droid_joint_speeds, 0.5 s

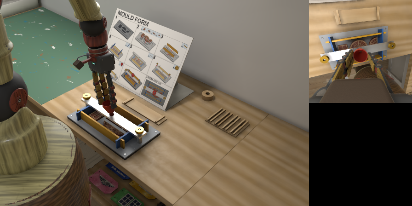R joints -62 2 43 109 -18 33 42, 257 330 113, 10 -15 -98, 58 -80 19, 49. Torso joints 255. Base. Camera 319 -649 834, 8 79 -60, 100 -10 1

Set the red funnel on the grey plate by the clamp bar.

[0.26, -0.03, 0.00, 0.12, 0.57, -0.27, -0.76, 0.65, 0.000, 0.000, 0.000, 0.000]
